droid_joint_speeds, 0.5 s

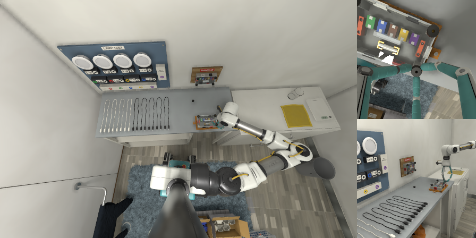R joints 80 70 -92 136 77 -83 156, 445 -270 56, 0 0 -100, 0 -100 0, 19, tips 0 -17 198, 15 7 199, -13 8 199. Torso joints 342. Base. Camera 105 3 1044, 34 4 -94, 10 -99 0

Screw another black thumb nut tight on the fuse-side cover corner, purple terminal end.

[0.07, 0.00, -0.06, 0.00, 0.01, 0.02, -2.16, 0.89, 0.000, 0.000, 0.000, 0.000, 0.000, 0.000, -0.002, 0.001, 0.000, -0.002, 0.000, 0.000, 0.000]
